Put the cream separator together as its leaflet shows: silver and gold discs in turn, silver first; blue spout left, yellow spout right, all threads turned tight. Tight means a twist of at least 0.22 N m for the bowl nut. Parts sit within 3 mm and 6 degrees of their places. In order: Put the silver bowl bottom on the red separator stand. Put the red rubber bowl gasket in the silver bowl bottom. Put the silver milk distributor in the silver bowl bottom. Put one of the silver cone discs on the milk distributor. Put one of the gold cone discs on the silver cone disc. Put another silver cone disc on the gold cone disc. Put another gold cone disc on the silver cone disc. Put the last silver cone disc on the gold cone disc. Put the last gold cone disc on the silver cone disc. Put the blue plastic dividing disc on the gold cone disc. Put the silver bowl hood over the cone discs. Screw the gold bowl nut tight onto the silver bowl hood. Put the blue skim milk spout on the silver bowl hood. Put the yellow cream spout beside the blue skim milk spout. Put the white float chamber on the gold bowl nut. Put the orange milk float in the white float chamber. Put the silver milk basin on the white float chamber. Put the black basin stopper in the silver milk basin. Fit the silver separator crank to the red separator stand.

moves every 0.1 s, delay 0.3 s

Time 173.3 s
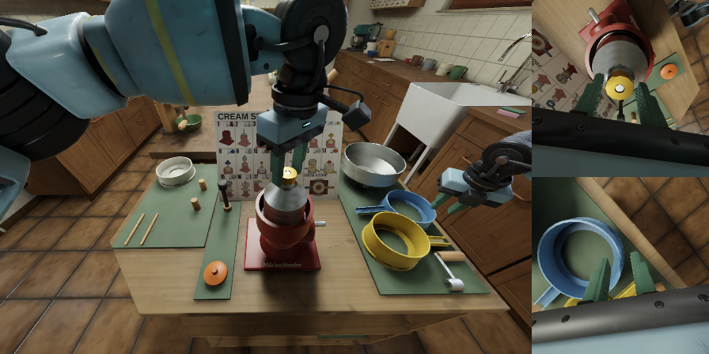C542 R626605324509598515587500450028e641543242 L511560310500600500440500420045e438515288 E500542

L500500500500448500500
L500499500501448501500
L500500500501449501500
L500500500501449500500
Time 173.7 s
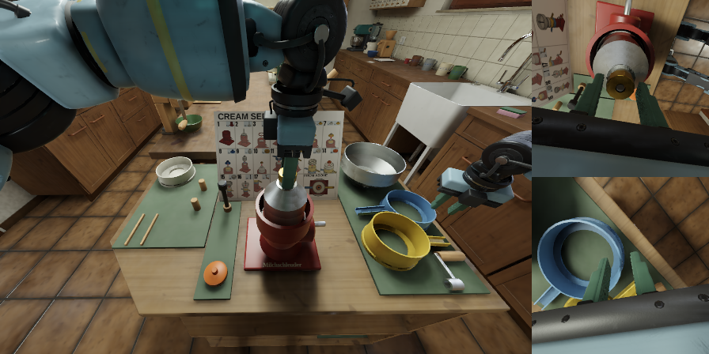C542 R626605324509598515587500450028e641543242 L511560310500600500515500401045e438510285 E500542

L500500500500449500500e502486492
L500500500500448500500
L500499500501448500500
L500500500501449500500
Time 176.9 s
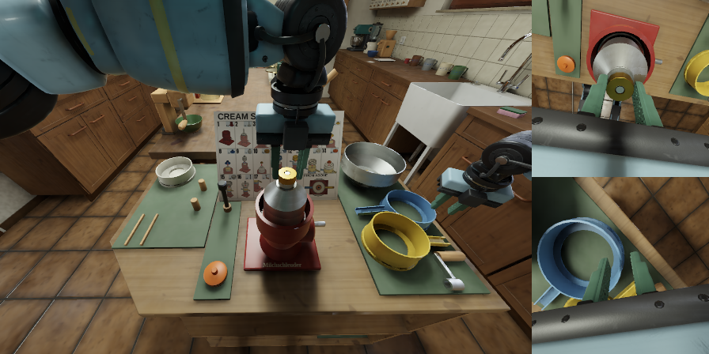C542 R626605324509598515587500450028e641543242 L511560310501600500598500478035e438509285 E500542

L498501499499552500500
L498501499499553500500e499509504
L498501499499553500500
L499501499499552500500
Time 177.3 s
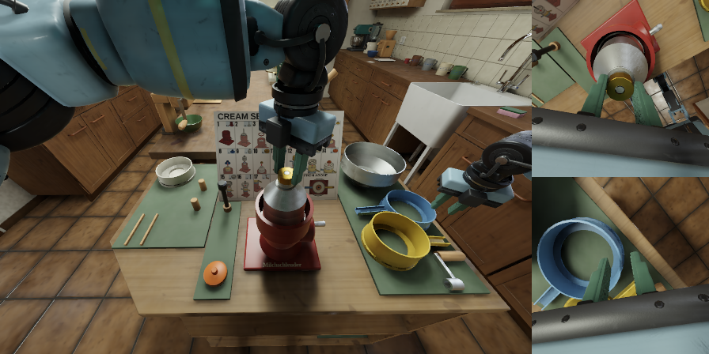C542 R626605324509598515587500450028e641543242 L511560310500600500553500415034e438513287 E500542

L499501500499552500500
L499501500499552500500
L499501500499552500500e501507503
L500501500499552500500
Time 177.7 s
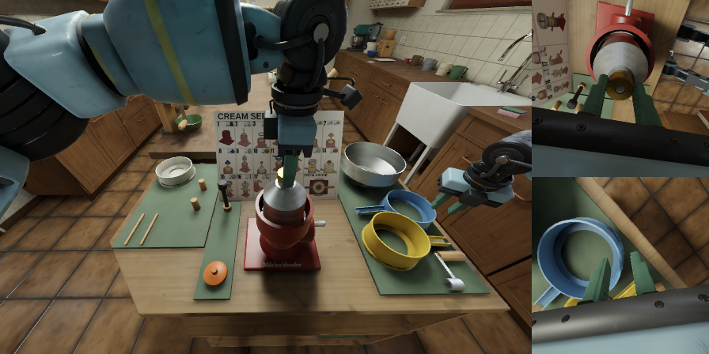C542 R626605324509598515587500450028e641543242 L511560310500600500477500403034e438517288 E500542

L500501499499553500500
L500501499499549500500
L499501499499531500500
hold
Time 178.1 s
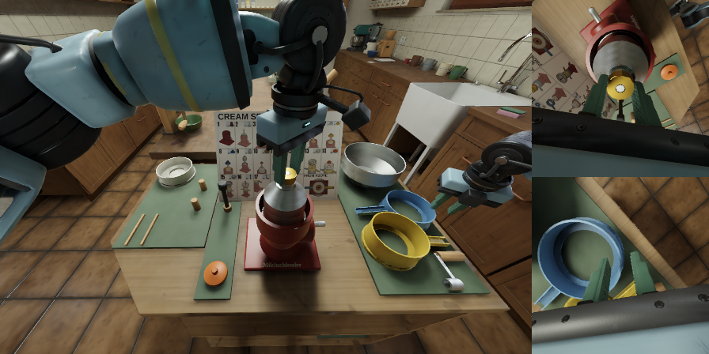C542 R626605324509598515587500450028e641543242 L511560310500600501414501448033e438521290 E500542

hold
hold
L500501500499523501500e501495498
L499501500499541501500e501494498
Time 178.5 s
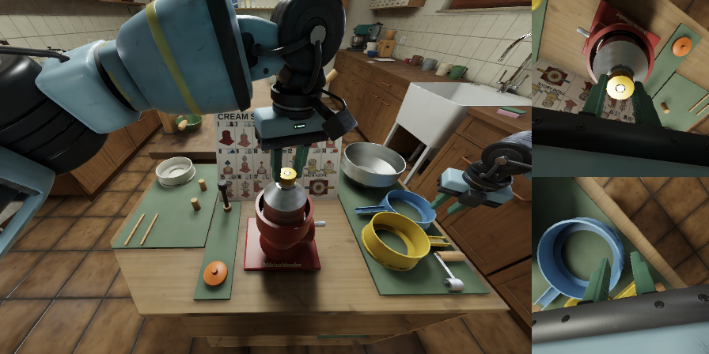C542 R626605324509598515587500450028e641543242 L511560310501600500404501473033e438523290 E500542

L499501499499530501500
hold
L499501499500503500500
hold
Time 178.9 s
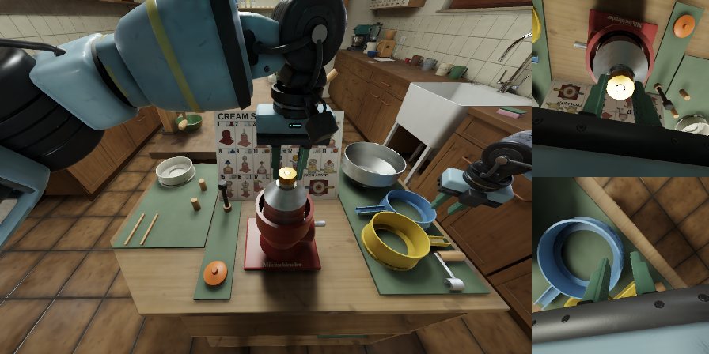C542 R626605324509598515587500450028e641543242 L511560310500600500400500510034e438521290 E500542

hold
L499501500499523501500
L499501500499541500500
L499501499500531500490
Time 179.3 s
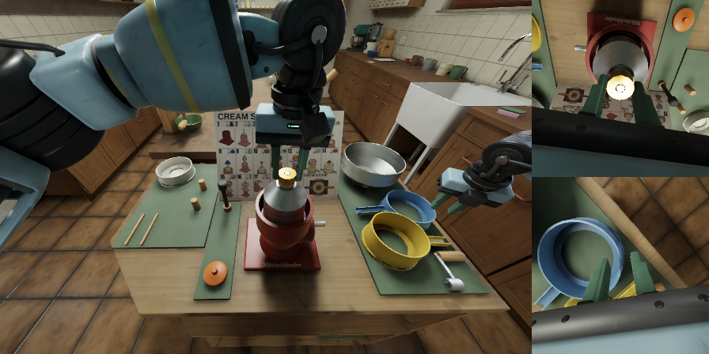C542 R626605324509598515587500450028e641543242 L511560310500600500401500511033e438521290 E500542

L499500499500512501490
L499500500500503501490
hold
hold
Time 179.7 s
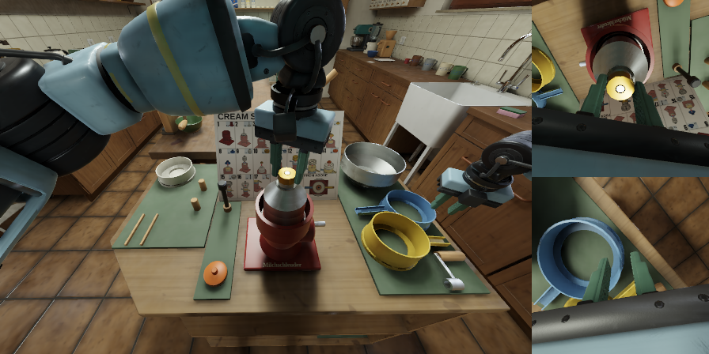C542 R626605324509598515587500450028e641543242 L511560310500600500413500549036e439523290 E500542

hold
L500500500500501500510
L500500500500501500509
L500500500
hold
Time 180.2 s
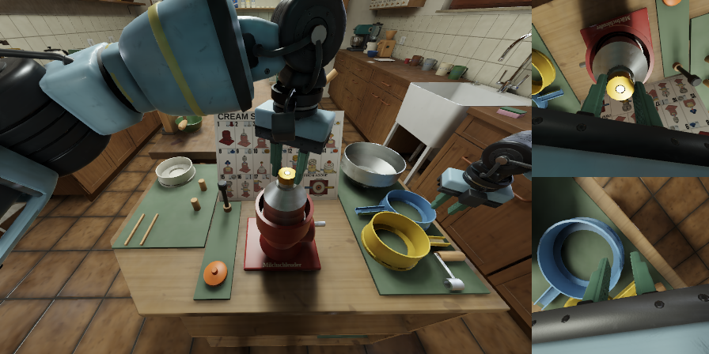C542 R626605324509598515587500450028e641543242 L511560310500600500413500549042e438523290 E500542

R500502501 L500497500e500493498
R500505503500499501500 L499492500e500487496
R500509503 L498483502500496500500e499481493
R501512502500499500500 L495475503499491501500e501479492
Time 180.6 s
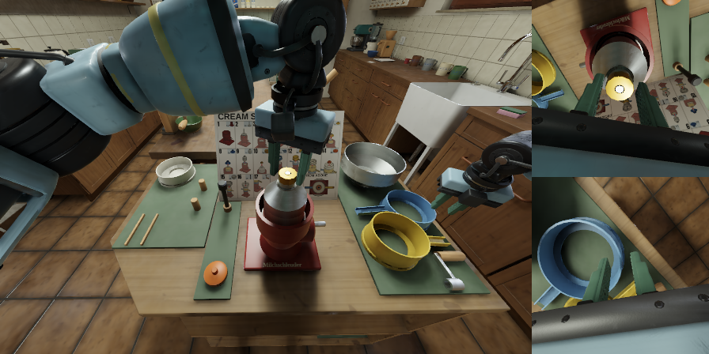C542 R626605324509598515587500450028e641543242 L511560310500600500413500550044e439522290 E500542

R500514501 L488472506498483501500e497480492
R500516500 L478476512497474501500e491479491
R500515500 L469485518497469501500e482484492
R500510500 L465496520497467501500e477495496
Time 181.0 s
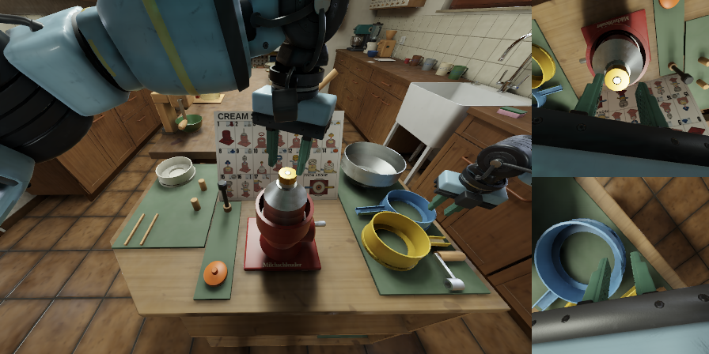C542 R626609326508599515587501451028e640545243 L509551311499600499409500541044e438514287 E500542

R499506500 L464507520497467500500e473504499
L465514520496467500500e473508500
R500500500500500500472 L465516519496467499500
L466516519497468499500
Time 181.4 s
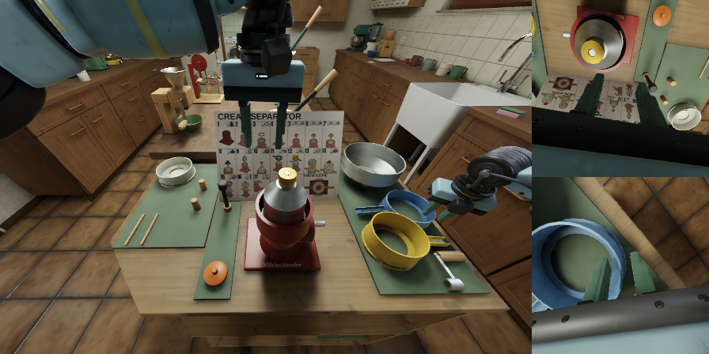C542 R626615325508599515587500451028e640546244 L495547318500600494400500495044e429511285 E500542

L467517520497468499500
L467517520498467498500
L467517520498467498500
L467517520498468497500
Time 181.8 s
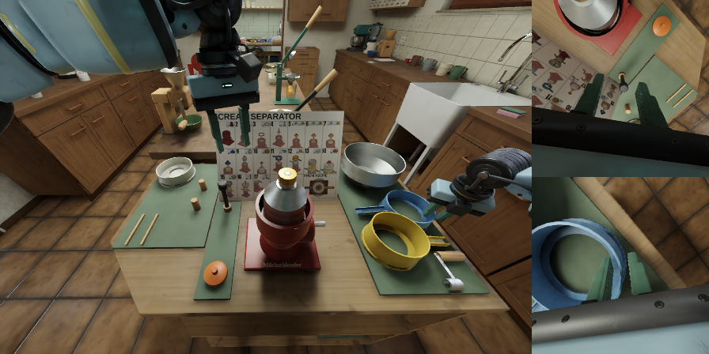C542 R626615326508599515587500451007e640546244 L480554327506599489415500447044e417515285 E500542

L467517521498468497500e478507494
L466517521499467497500
L467516521500467497484
L467517521500467497500
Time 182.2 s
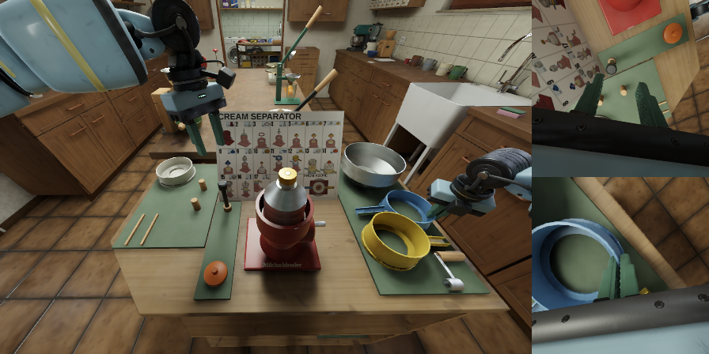C542 R626615325508599515587500451003e640546244 L465562336516598491451500413044e406520283 E500542

L466517522500467497500
L466516523500467497500
L466517522501468497500
L466517522502468497500
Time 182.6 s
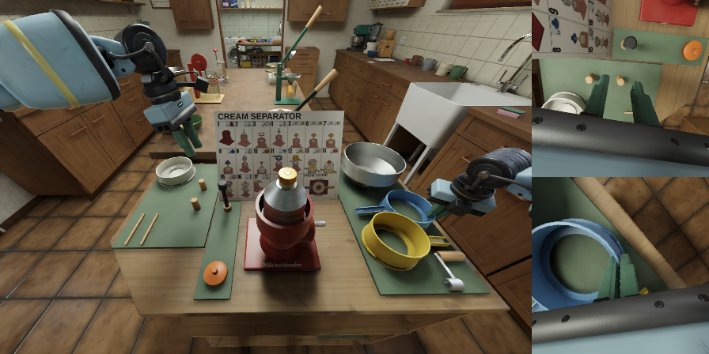C542 R626615325508599515587500451003e640546244 L451569345523597500500500400028e397524280 E500542

L465517523502467497500e488505493
L464517523503467497500
L464516522503467498500
L464516522503467498500
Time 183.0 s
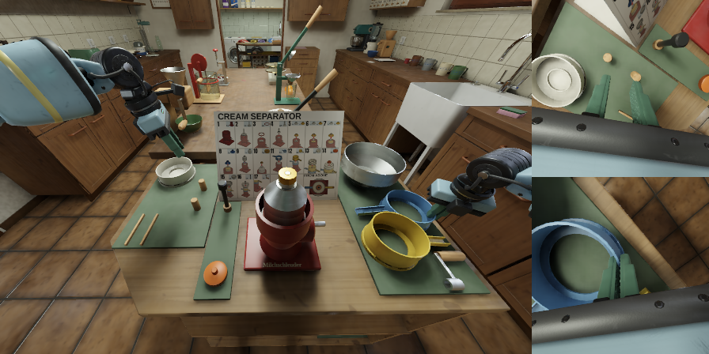C542 R626615325508599515587500451003e640546244 L435576355525596513548500412028e391527277 E500542

L464517522504467498500
L463518522504467499500
L464519522504467499500
L465521521504468500500
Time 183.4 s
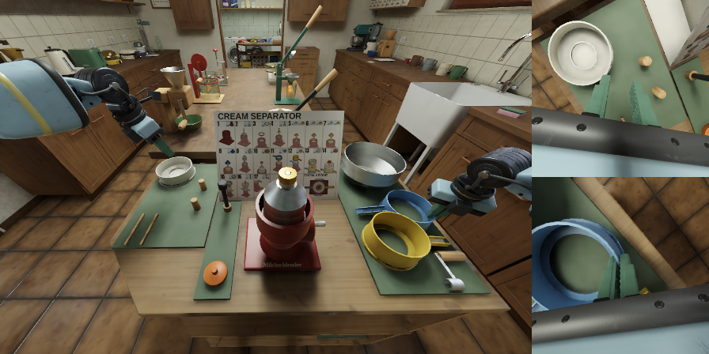C542 R626615325508599515587500451003e640546244 L419583365518594528585500447028e388530276 E500542

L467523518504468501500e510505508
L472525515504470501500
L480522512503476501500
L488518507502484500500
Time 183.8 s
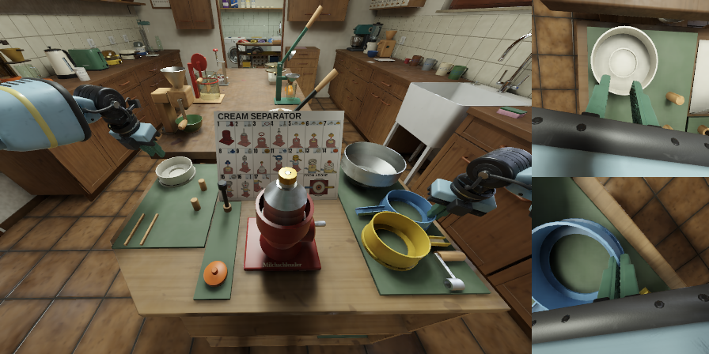C542 R626615325508599515587500451003e640546244 L403592374503592539600500494028e391534278 E500542

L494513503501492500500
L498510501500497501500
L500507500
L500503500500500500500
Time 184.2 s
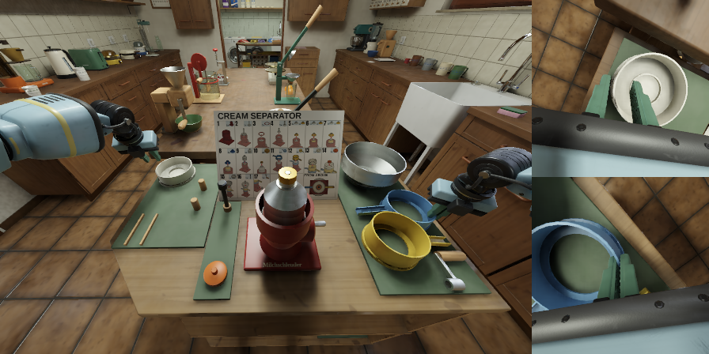C542 R626615325508599515587500451003e640546244 L395601378490591541597499526028e394537281 E500542

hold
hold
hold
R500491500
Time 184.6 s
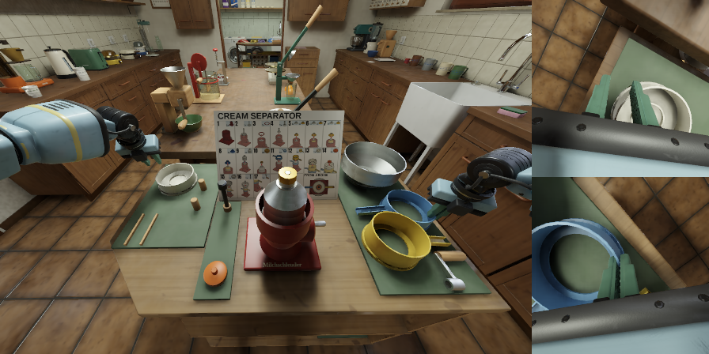C542 R626615325508599515587500451003e640546244 L395604379489591540596500527028e395538281 E500542

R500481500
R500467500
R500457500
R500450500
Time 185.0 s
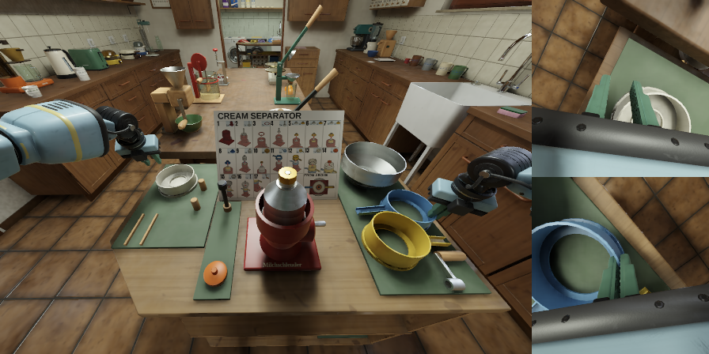C542 R626612325508599515587500451003e640545243 L395604379489591540596500527028e395538281 E500542

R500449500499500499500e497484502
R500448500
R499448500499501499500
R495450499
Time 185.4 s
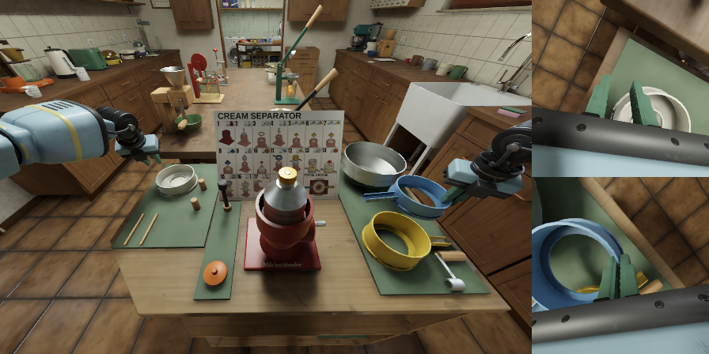C542 R626593325508598515587500451003e640540243 L395604379489591540596500527028e395538281 E500542

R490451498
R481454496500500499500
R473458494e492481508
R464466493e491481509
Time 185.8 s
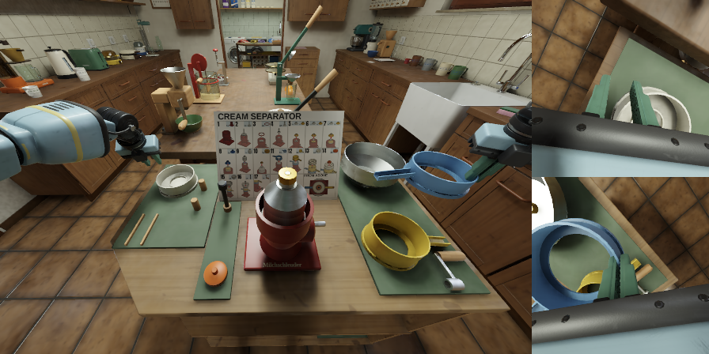C542 R624571325510599514587498451003e638534245 L395604379489591540596500527028e395538281 E500542

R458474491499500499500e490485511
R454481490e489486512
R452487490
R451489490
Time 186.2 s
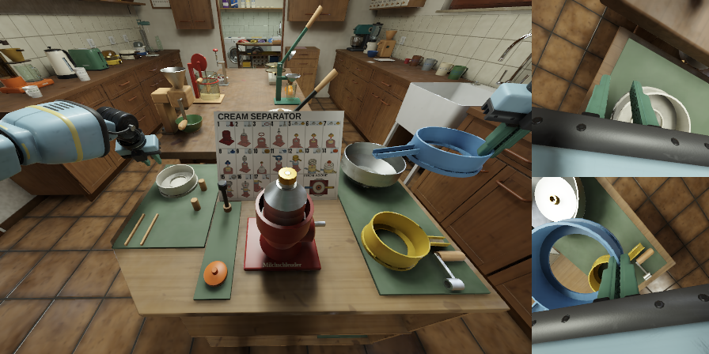C542 R611554322511598514587497451003e634526250 L395604379489591540596500527028e395538282 E500542

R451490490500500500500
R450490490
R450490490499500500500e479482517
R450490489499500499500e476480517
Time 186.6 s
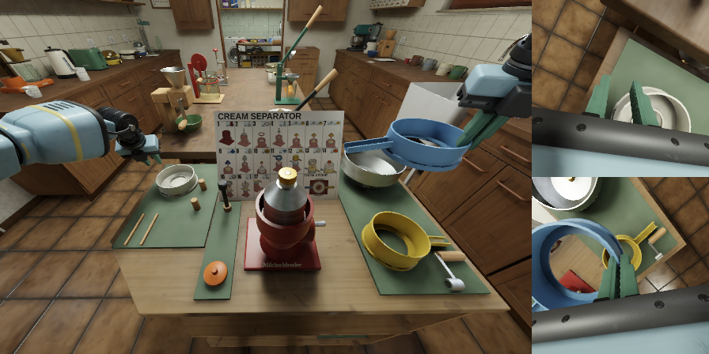C542 R590548318512598513587496451003e629520256 L395604379489591540596500527028e395538281 E500542

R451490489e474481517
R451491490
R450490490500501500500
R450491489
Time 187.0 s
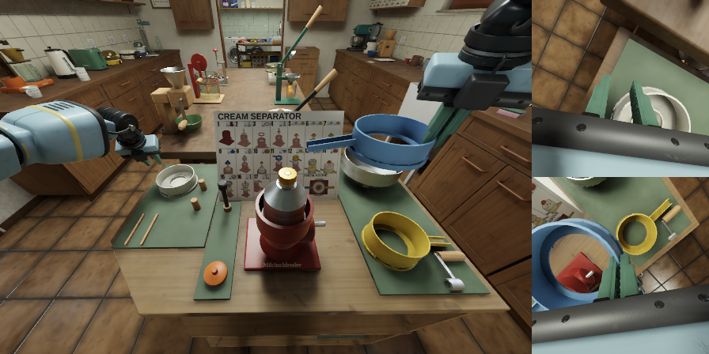C542 R568544313514598512587494451003e618513264 L395604379489591540596500527028e395538282 E500542

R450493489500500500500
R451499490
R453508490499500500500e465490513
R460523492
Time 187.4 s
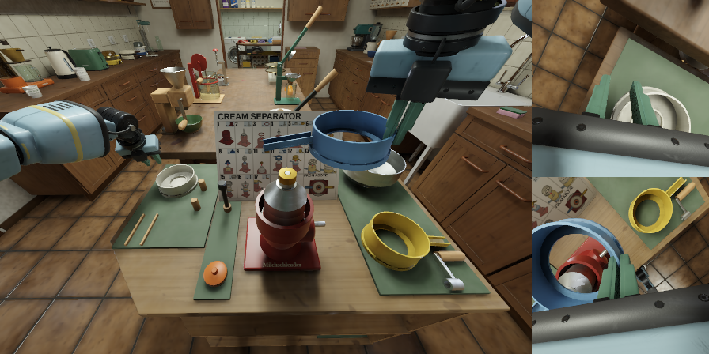C542 R546540308515598512586493450003e604506271 L395604379489591540596500527028e395538281 E500542

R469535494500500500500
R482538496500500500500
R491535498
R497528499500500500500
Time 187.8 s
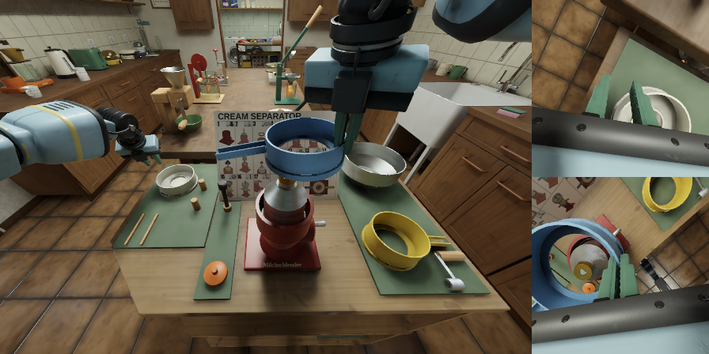C542 R527546304516598511586492450003e591505277 L395604379489591540596500527028e395538282 E500542

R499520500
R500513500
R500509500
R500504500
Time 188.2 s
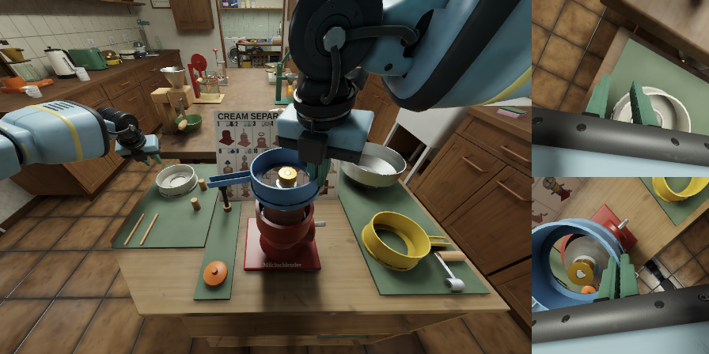C542 R523560303517598511586491450003e590510281 L395604379489591540596500527028e395538281 E500542

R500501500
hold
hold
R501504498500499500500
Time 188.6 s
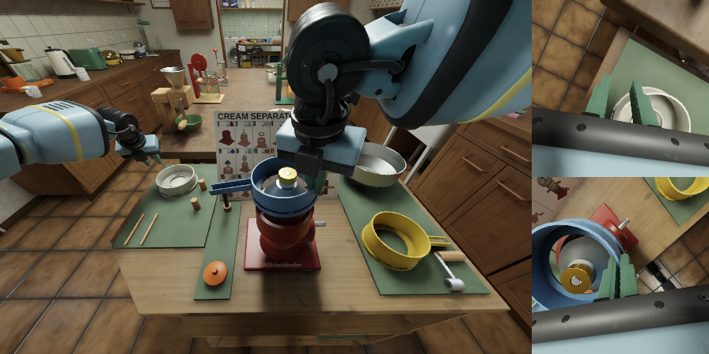C542 R524563303517598511586491450003e590511281 L395604379489591540596500527028e395538281 E500542

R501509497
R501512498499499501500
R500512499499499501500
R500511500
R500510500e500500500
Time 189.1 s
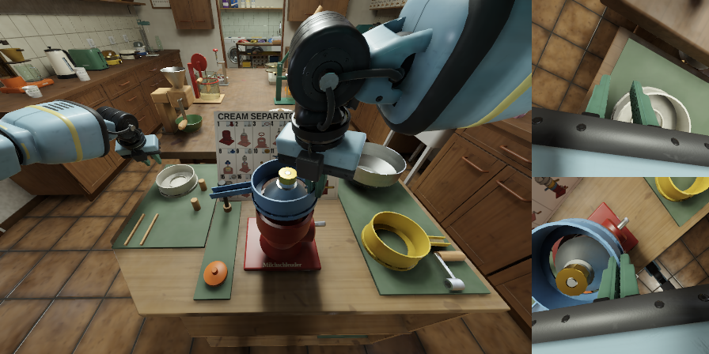C542 R524566302517598511587491451003e591513282 L395604379489591540596500527028e395538281 E500542

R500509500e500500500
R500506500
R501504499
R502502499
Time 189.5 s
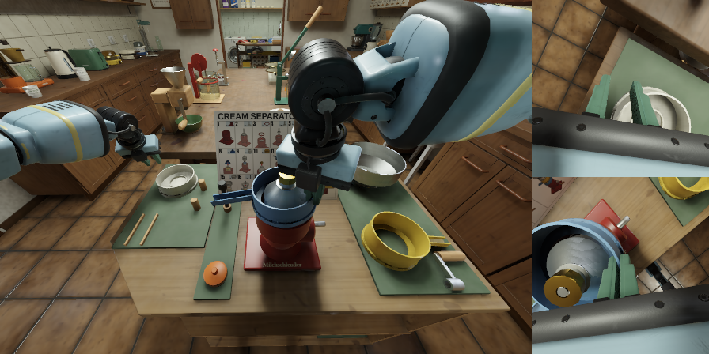C542 R524571302516598510587491451003e591514282 L395604379489591540596500527028e395538281 E500542

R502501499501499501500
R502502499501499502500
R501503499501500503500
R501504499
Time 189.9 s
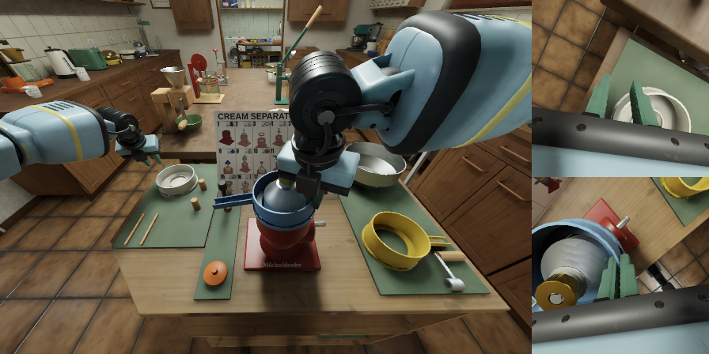C542 R524573302516598511587491452003e592514282 L395604379489591540596500527028e395538281 E500542

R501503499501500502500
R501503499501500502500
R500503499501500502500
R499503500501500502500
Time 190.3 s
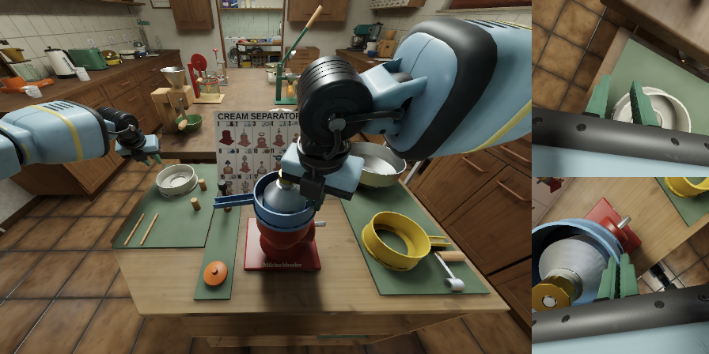C542 R525574302512598513587495452003e594516282 L395604379489591540596500527028e395538281 E500542

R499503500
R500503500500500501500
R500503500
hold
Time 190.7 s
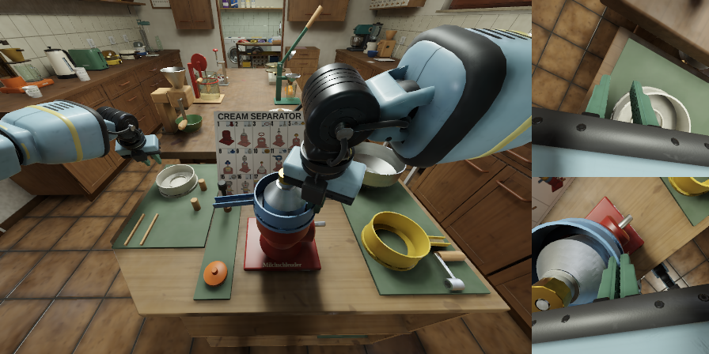C542 R525575302509599514587499452003e596517282 L395604379489591540596500527028e395538282 E500542

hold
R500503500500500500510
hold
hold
